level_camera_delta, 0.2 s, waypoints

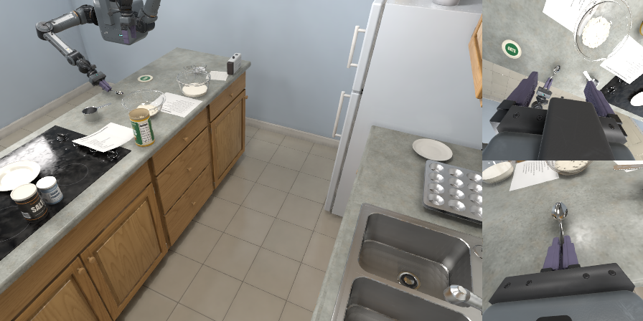R -858 1011 1963, 73 55 -40, -48 0 -88, 9. L -628 664 1901, -5 100 -4, -12 -5 -99, 94. Base. Camera 2036, 0 63 77, 100 0 0

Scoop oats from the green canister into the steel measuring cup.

R490469504501501502491 L500500500
